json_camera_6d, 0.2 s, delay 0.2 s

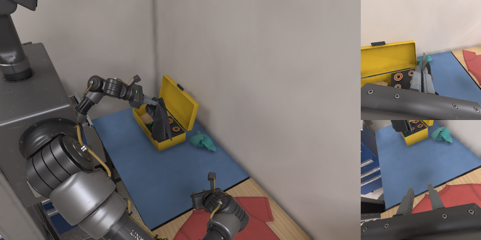R 75 289 1029, -23 8 97, 95 -18 24, 33. L -124 -85 1253, 82 26 51, 16 76 -63, 2. Base. Camera 1072, 3 -76 -65
{"right": {"position": [0.075, 0.289, 1.029], "rotation": [-0.188, -0.982, 0.030, 0.954, -0.175, 0.244], "gripper": 0.033}, "left": {"position": [-0.124, -0.085, 1.253], "rotation": [0.553, -0.595, -0.582, 0.156, 0.761, -0.630], "gripper": 0.002}, "base": [0.000, 0.000, 0.000]}

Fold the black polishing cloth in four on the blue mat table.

{"right": {"position": [0.076, 0.291, 1.028], "rotation": [-0.187, -0.982, 0.030, 0.954, -0.174, 0.245], "gripper": 0.033}, "left": {"position": [-0.122, -0.082, 1.248], "rotation": [0.555, -0.607, -0.569, 0.149, 0.746, -0.649], "gripper": 0.005}, "base": [0.000, 0.000, 0.000]}
